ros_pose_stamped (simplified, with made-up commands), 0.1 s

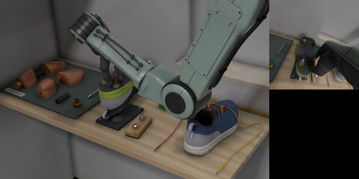R 575 -187 977, 16 -6 -99, -35 -94 0, 13, tips 20 34 148, 20 79 150, 8 53 89, -13 49 80. Camera -183 850 1647, 48 -73 -49, -85 -53 -4
pose: {position: {x: 0.5749, y: -0.1875, z: 0.9766}, orientation: {x: 0.981, y: -0.176, z: 0.084, w: 0.017}}
gripper: {position: 0.0128}
thumb: {thumb_x: 0.0197, thumb_y: 0.0338, thumb_z: 0.1484}
index: {index_x: 0.0204, index_y: 0.0786, index_z: 0.1497}
middle: {middle_x: 0.0084, middle_y: 0.0527, middle_z: 0.0888}
ring: {ring_x: -0.0134, ring_y: 0.0486, ring_z: 0.0798}

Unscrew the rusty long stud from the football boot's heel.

pose: {position: {x: 0.5750, y: -0.1875, z: 0.9756}, orientation: {x: 0.981, y: -0.172, z: 0.086, w: 0.014}}
gripper: {position: 0.0077}
thumb: {thumb_x: 0.0197, thumb_y: 0.0378, thumb_z: 0.1484}
index: {index_x: 0.0214, index_y: 0.0756, index_z: 0.1497}
middle: {middle_x: 0.0082, middle_y: 0.0525, middle_z: 0.0883}
ring: {ring_x: -0.0134, ring_y: 0.0486, ring_z: 0.0792}
